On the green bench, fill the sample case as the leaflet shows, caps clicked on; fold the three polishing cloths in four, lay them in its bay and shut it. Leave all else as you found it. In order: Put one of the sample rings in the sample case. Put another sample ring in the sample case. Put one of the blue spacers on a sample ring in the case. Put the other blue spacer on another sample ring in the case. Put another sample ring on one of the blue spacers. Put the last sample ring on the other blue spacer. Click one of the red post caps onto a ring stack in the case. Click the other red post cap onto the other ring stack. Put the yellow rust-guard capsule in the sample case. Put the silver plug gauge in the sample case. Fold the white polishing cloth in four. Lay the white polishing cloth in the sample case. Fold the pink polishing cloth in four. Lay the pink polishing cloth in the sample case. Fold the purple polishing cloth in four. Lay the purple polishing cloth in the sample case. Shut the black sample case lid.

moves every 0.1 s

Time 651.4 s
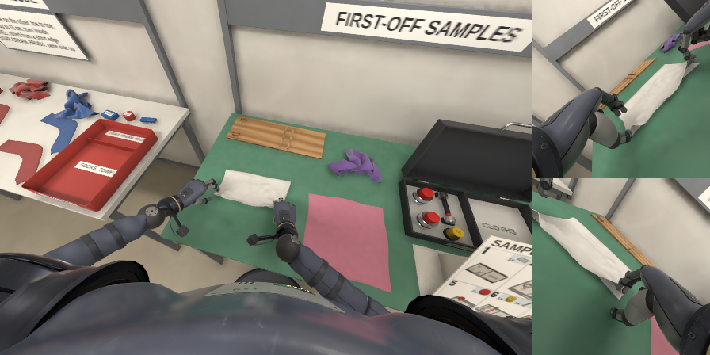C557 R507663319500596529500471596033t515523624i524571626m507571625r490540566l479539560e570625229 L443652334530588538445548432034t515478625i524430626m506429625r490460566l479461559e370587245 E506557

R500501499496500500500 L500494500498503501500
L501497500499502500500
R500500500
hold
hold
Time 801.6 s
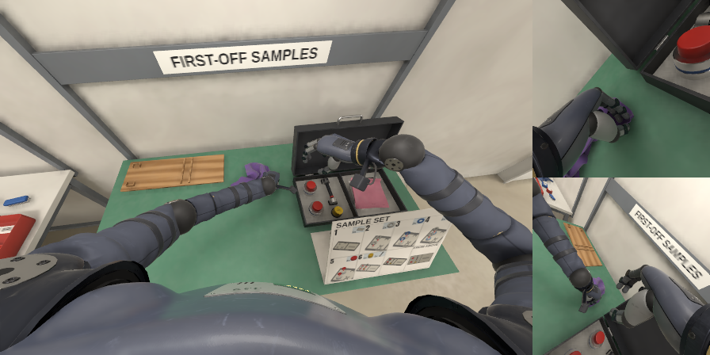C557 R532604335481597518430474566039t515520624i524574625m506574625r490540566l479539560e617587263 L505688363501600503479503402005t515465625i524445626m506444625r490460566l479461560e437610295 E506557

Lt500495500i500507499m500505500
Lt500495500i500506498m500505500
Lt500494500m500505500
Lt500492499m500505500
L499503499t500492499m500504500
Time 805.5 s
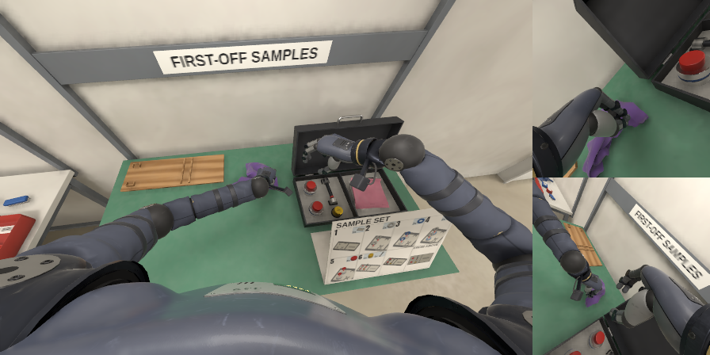C557 R532604335481597518430474566039t515520624i524574625m506574625r490540566l479539560e617587263 L500672358504599513476513404000t516454624i524449626m506452624r490459561l479460555e422610292 E506557

Lt500497498i499503499m500499500r500499497l500499498
Lt500501499i500501499m500497501r500499497l500499498
Lr500500501l500500501
Lm499498501
L502500501499499500500t500506501i501496501m499492502
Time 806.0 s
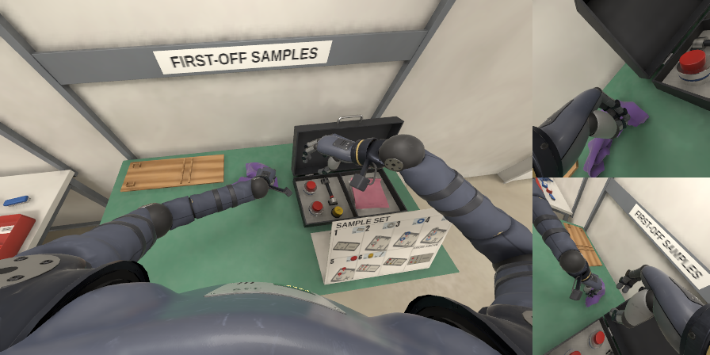C557 R532604335481597518430474566039t515520624i524574625m506574625r490540566l479539560e617587263 L500672358503599514476514404000t516455622i525448625m505452624r490458558l478459553e421610292 E506557

L503501502t500518502i501486502m499487502r500499503l500500502
L504502503498498500500t500524502i501483501m500475503r500502506l501502504
L505504504498497501500t500521500i500488499m501481500l500501503
L506505505498496501500i499489499
L506506505498495501500t500505499r500500502l500500502
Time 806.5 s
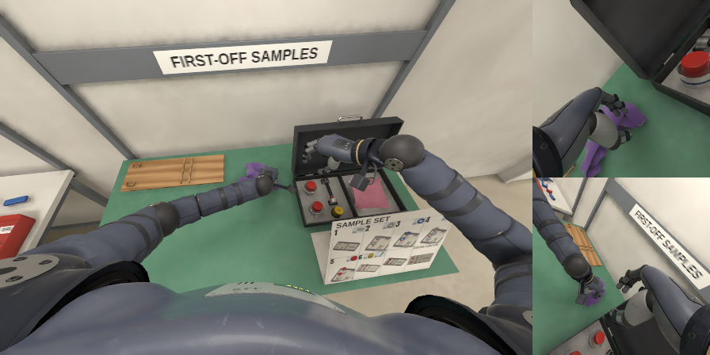C557 R532604335481597518430474566039t515520624i524574625m506574625r490540566l479539560e617587263 L502674360502599510481510402034t516479624i525432626m505427626r490460564l478460557e426610293 E506557

L506507504497496500500t500501500i499495500
L505508504497496500500
L504508504497496500500m501500500l501500501
L504509504498496501500t499499501i499501500m501501500
L503511504498495501500
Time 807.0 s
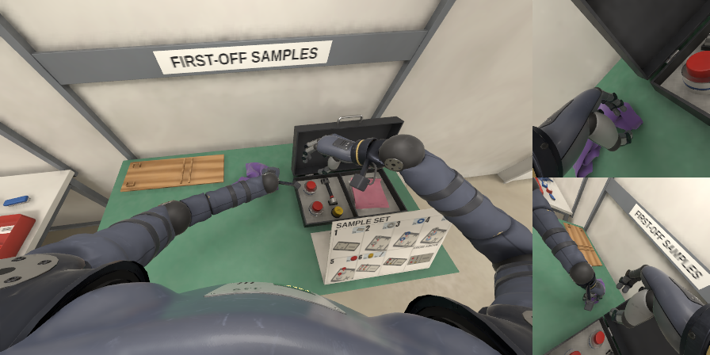C557 R532604335481597518430474566039t515520624i524574625m506574625r490540566l479539560e617587263 L505678362501600505489505401038t516480624i524427626m506427625r490459566l479461559e434611294 E506557

L503512503498495500500l500500501
L502511502499496500500
L502509501499497500500
L501508501499498500500
L501505500500498500500
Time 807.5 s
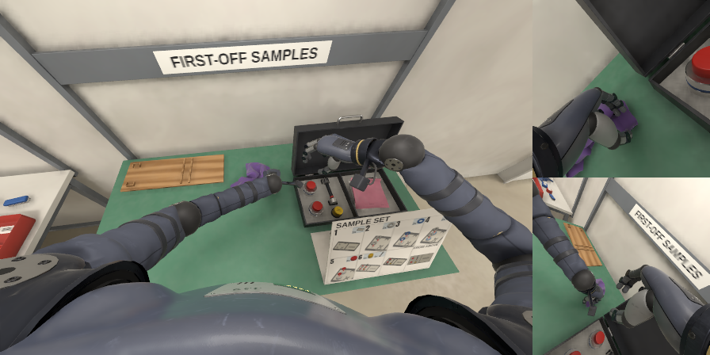C557 R531604335481597518430474566039t515520624i524574625m506574625r490540566l479539560e617587263 L506684363500600502495502400037t515479625i523428626m506427625r490459566l479461560e440611294 E506557

L500503500500499500500
L500501500
hold
hold
hold
L500503500
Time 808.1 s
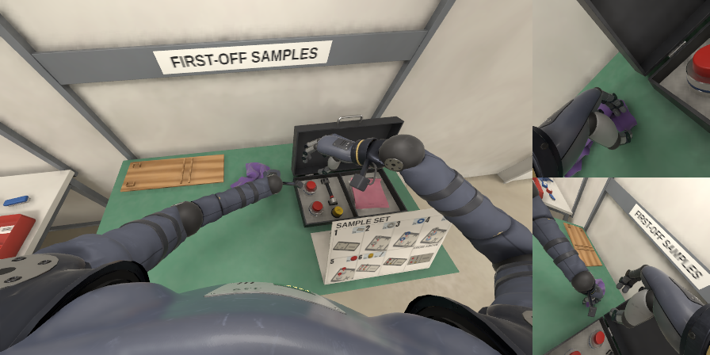C557 R532604335481597518430474566039t515520624i524574625m506574625r490540566l479539560e617587263 L506685363500600502496502400037t515479625i523428626m506427625r490459566l479461560e441611294 E506557

L500506500
L500508499
L500508499501500500500
L500508500
L500507500
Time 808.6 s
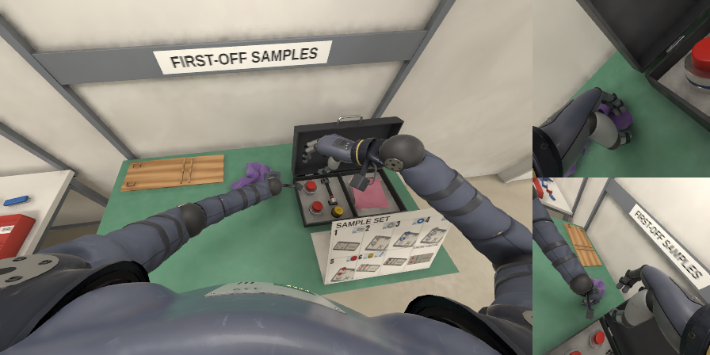C557 R532604335481597518430474566039t515520624i524574625m506574625r490540566l479539560e617587263 L506688364500600503496503400037t514480624i523428626m506428625r490459566l479461560e443612294 E506557

L498507500t501499500
L498506500t502499500
L498505500
hold
L499504500i501500499
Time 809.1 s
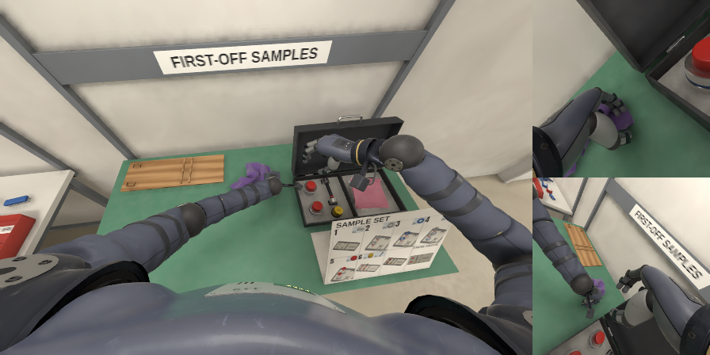C557 R532604335481597518430474566039t515520624i524574625m506574625r490540566l479539560e617587263 L506688364500600503496503400037t514480624i524428625m506428625r490459566l479461560e443612294 E506557

Lt502498500
hold
Lt503498500
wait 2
Lt501495500i499503500m500505500
L499503500
hold
Lt501495500i500503501m500505500
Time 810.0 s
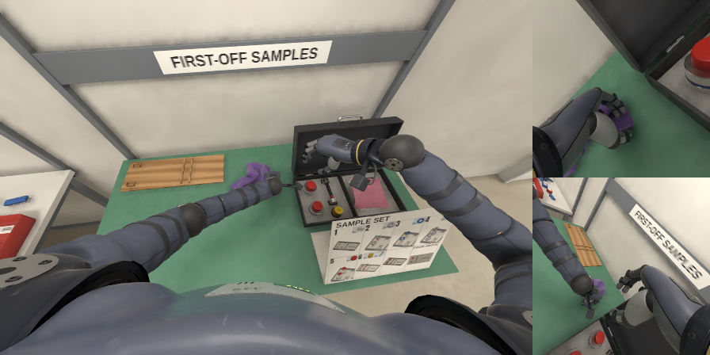C557 R532604335481597518430474566039t515520624i524574625m506574625r490540566l479539560e617587263 L506688364500600503496503400031t514478624i523431625m506432625r490459566l479461560e443612294 E506557

Lt501495500m500505500
L498504500i500504500
Lt501494500i500506500m500505500
Li500506500m500505500
Lt500494500i500505500m500505500
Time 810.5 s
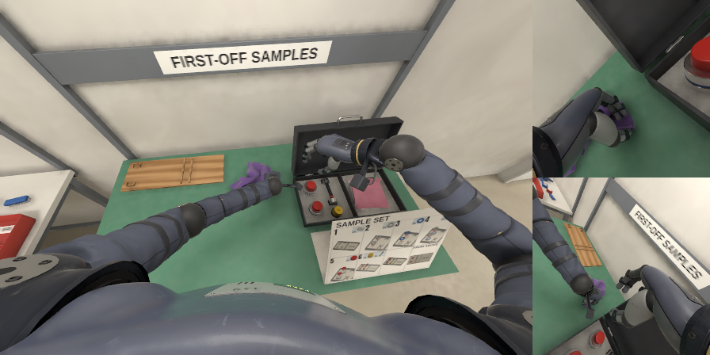C557 R532604335481597518430474566039t515520624i524574625m506574625r490540566l479539560e617587263 L506688364501600503496503400021t515475625i524438626m506440625r490459566l479461560e443612294 E506557

Lt500493500i500506500m500505500
Lt501492499i500506500m500505500
L498504501t501491499i500506500m500505500
Lt501491499i500506500m500505500
Li500506500m500505500
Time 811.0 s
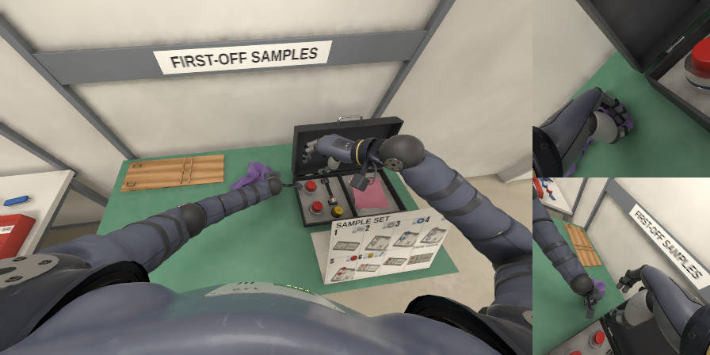C557 R532604335481597518430474566039t515520624i524574625m506574625r490540566l479539560e617587263 L506688364501600503496503400005t515466624i524446626m506447625r490459566l479461560e443612294 E506557

Lt500495500i500506499m500505500
Lt500495500i500506499m500505500
Lt500494500m500505500
Lt500493498m500503499
L498505499t501481493i497509496m499508495r500500498l500500498
Lt503471488i495514494m498514492r500500497
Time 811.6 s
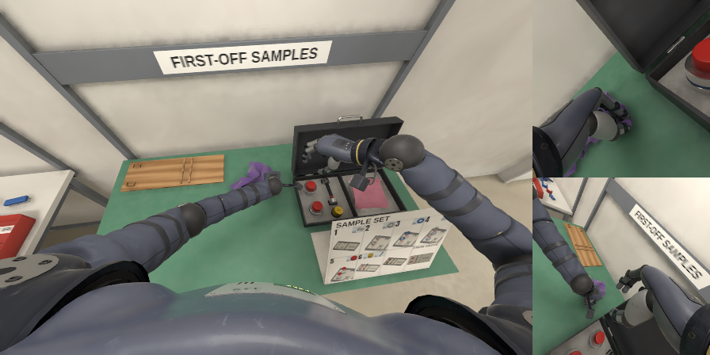C557 R532604335481597518430474566039t515520624i524574625m506574625r490540566l479539560e617587263 L506688364500600504496504400000t515465625i525450626m507450626r490459565l479461559e443612294 E506557

Lt503467486i494516493m498515492l501500497
L498504499m498515492r500500497
Lr500500497l501499498
Ll501500498
Li493512494r500500497l500500498
Ll500500498
